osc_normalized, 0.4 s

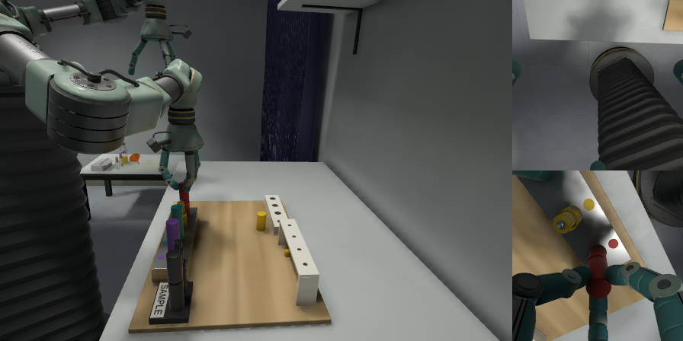R 365 -368 117, -1 -1 -100, 7 100 -1, 15, tips 0 -15 145, 14 8 145, -13 8 145. L 452 -25 360, 0 0 -100, 0 -100 0, 142, tips 0 82 147, 71 -41 147, -71 -41 147. Base. Camera 76 -1011 400, 58 74 -33, 79 -61 4

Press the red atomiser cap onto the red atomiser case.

[0.000, -0.001, -0.058, 0.000, 0.000, 0.000, 0.57, 0.000, 0.000, 0.000, 0.000, 0.000, 0.000, 0.000, 0.000, 0.000, -0.003, 0.002, 0.001, 0.000, 0.000, 0.000, -1.00, 0.000, 0.000, 0.000, 0.000, 0.000, 0.000, 0.000, 0.000, 0.000, 0.000, 0.000, 0.000]
